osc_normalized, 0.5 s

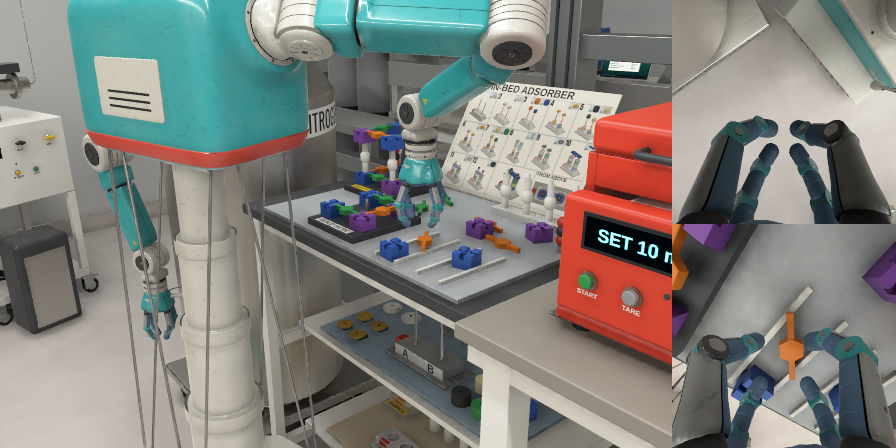R 278 -334 930, 1 0 -100, -34 -94 0, 51, tips 0 -33 123, 33 0 123, 0 32 123, -33 0 123. L 82 341 533, 0 0 -100, 0 -100 0, 20, tips 0 17 123, 17 0 123, 0 -17 123, -17 0 123. Base. Camera -755 -1005 1361, 71 62 -34, 64 -76 -4

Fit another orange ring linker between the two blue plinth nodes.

[-0.013, -0.057, -0.073, 0.001, -0.002, 0.067, 0.19, 0.000, 0.000, 0.000, 0.000, 0.000, 0.000, 0.000, 0.000, 0.000, 0.000, 0.000, 0.000, 0.000, 0.000, 0.000, 0.000, 0.000, 0.000, 0.69, 0.000, 0.000, 0.000, 0.000, 0.000, 0.000, 0.000, 0.000, 0.000, 0.000, 0.000, 0.000, 0.000, 0.000, 0.000]
